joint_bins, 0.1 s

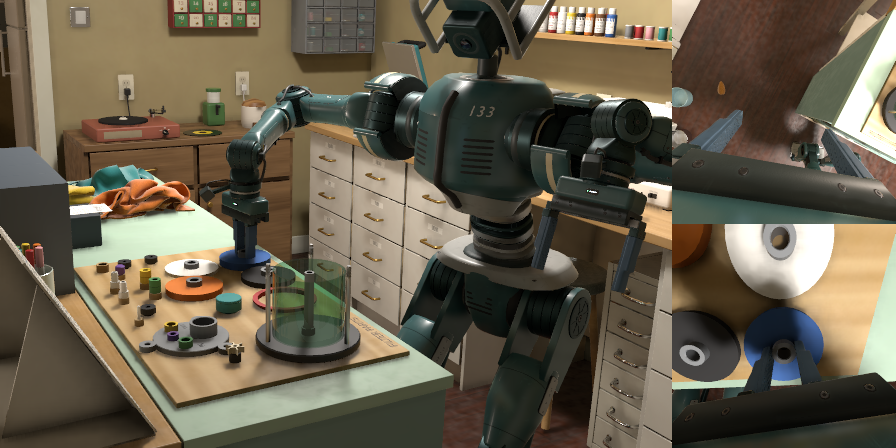R joints 107 97 -123 127 -102 79 -145, 291 -407 38, -1 -2 -100, -6 -100 2, 30. L joints 126 97 -105 127 -91 92 -150, 359 407 220, 34 0 -94, 0 -100 0, 110. Torso joints 353. Base. Camera 1332 928 575, -67 -69 -27, -72 70 2

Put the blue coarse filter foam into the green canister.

129 129 131 129 130 132 127 67 128 128 128 128 128 128 128 255 128 128 128 128
